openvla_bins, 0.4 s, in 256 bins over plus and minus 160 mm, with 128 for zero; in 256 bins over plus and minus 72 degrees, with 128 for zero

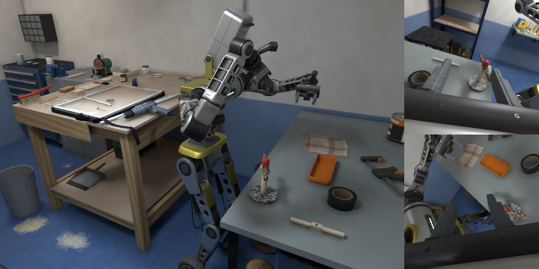R 235 -204 1091, 54 33 78, 42 69 -58, 50. L 493 -161 1414, -38 60 -70, -92 -15 37, 66. Base. Camera 845, -3 -91 -42

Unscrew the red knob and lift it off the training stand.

131 154 150 126 133 156 117 103 195 113 130 143 132 152 128 128 128
